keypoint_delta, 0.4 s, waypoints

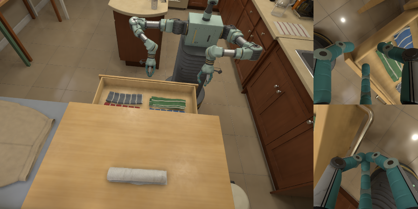R 14 1052 1052, -3 89 -46, 7 46 89, 0, tips 0 -8 147, 7 3 147, -6 3 147. L 437 937 886, -2 93 -38, -7 -38 -92, 50, tips 0 33 146, 28 -16 147, -28 -16 146. Base. Camera 1848, 6 82 58, 100 -7 0

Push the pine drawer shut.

R500534503500495492500496491t500504498i495497497m505497497 L500500500500500500500500500t500500500i500500500m500500500 B500500500
